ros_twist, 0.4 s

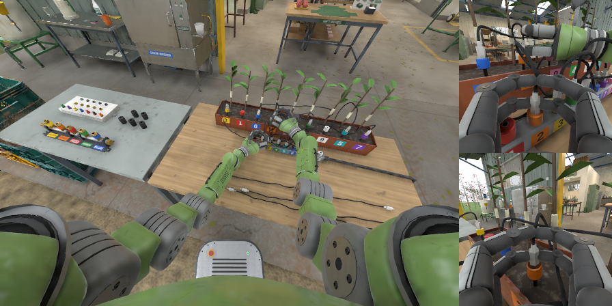R 780 -259 959, 90 43 6, 44 -90 -2, 0, tips 22 -6 129, 18 6 132, -18 9 130, -18 -14 130. L 667 -192 889, 67 -74 3, -74 -67 -2, 0, tips 19 7 131, 18 -6 131, -18 -11 129, -18 11 128. Base. Head 0 55. Camera 97 2 1521, 58 0 -82, 0 -100 0

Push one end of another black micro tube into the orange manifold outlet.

right_twist: {linear: {x: 0.004, y: 0.002, z: -0.002}, angular: {x: 0.00, y: 0.00, z: 0.00}}
right_gripper: {position: 0.000}
right_thumb: {thumb_x: 0.000, thumb_y: 0.000, thumb_z: 0.000}
right_index: {index_x: 0.000, index_y: 0.000, index_z: 0.000}
right_middle: {middle_x: 0.000, middle_y: 0.000, middle_z: 0.000}
right_ring: {ring_x: 0.000, ring_y: 0.000, ring_z: 0.000}
left_twist: {linear: {x: -0.001, y: 0.001, z: 0.000}, angular: {x: 0.00, y: 0.00, z: 0.00}}
left_gripper: {position: 0.000}
left_thumb: {thumb_x: 0.000, thumb_y: 0.000, thumb_z: 0.000}
left_index: {index_x: 0.000, index_y: 0.000, index_z: 0.000}
left_middle: {middle_x: 0.000, middle_y: 0.000, middle_z: 0.000}
left_ring: {ring_x: 0.000, ring_y: 0.000, ring_z: 0.000}
cmd_vel: {linear: {x: 0.000, y: 0.000}, angular: {z: 0.000}}
head: {pan: 0.00, tilt: 0.00}
